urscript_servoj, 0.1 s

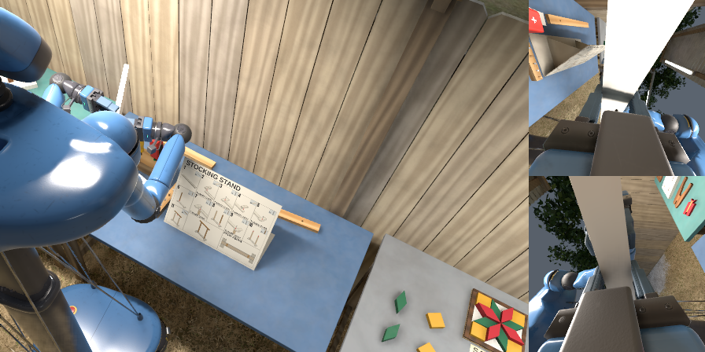R joints -1 14 89 97 -105 1, 460 2 404, -28 96 5, 20 11 -97, 49. L joints 4 18 94 86 -104 10, 504 30 417, -14 -98 -15, -20 -12 97, 49. Torso joints 816. Base. Camera -498 -625 1544, 63 5 -77, 26 -95 15
servoj([-0.0091, 0.2484, 1.5515, 1.6861, -1.8304, 0.0227]) # right
rq_move(123) # right
servoj([0.0719, 0.3129, 1.6396, 1.5088, -1.8209, 0.1782]) # left
rq_move(123) # left
set_torso([0.816])
set_base([0.000, 0.000, 0.0000])

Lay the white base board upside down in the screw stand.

servoj([-0.0088, 0.2474, 1.5512, 1.6860, -1.8289, 0.0229]) # right
rq_move(42) # right
servoj([0.0720, 0.3127, 1.6378, 1.5163, -1.8212, 0.1804]) # left
rq_move(150) # left
set_base([0.000, 0.000, -0.0001])
